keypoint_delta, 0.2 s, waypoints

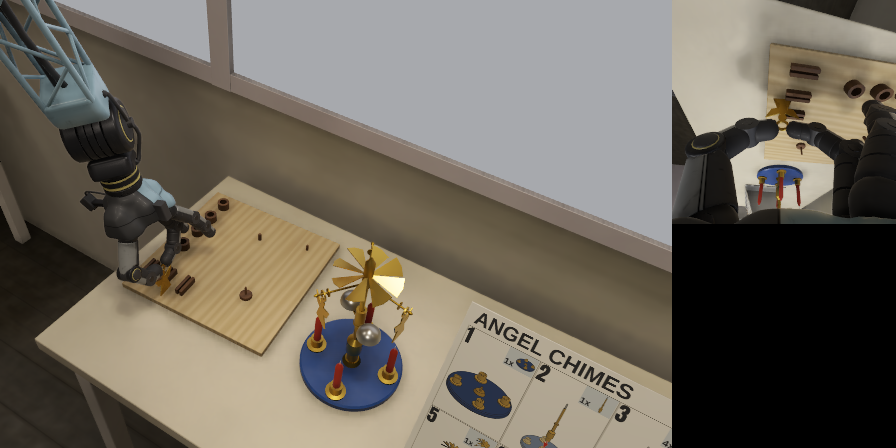R -234 779 665, 24 97 -9, 37 -1 93, 9, tips 0 -19 158, 30 107 170, 0 13 160, -30 106 170. Camera 852, 6 70 72, 100 -9 0

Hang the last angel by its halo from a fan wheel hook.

R501479500504500508498500492t500503498i500493504m500495498r500494504
